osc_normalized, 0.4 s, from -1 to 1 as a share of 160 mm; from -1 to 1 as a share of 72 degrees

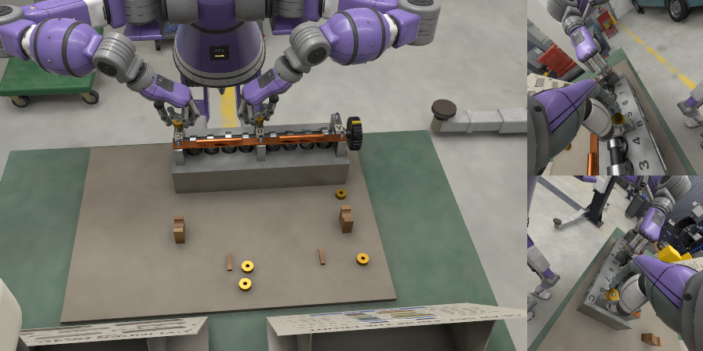R 352 -105 154, 0 -1 -100, 5 100 -1, 23, tips 14 28 124, 24 67 126, 6 67 125, -10 40 63. L 354 84 153, 1 1 -100, -14 99 1, 20, tips 16 -30 124, 24 -66 125, 6 -64 125, -10 -41 65. Base. Camera 1259 4 1001, -65 7 -76, 9 100 1

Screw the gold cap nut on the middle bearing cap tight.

[0.002, 0.001, 0.002, -0.001, 0.004, 0.658, 0.42, 0.000, -0.011, -0.001, 0.000, 0.000, 0.000, 0.000, 0.000, 0.000, 0.000, 0.000, 0.017, 0.007, -0.002, -0.001, 0.002, -0.004, -0.657, 0.93, -0.005, -0.029, -0.008, -0.004, 0.027, -0.009, 0.002, 0.026, -0.007, 0.000, 0.000, -0.028, 0.000, 0.000, 0.000]
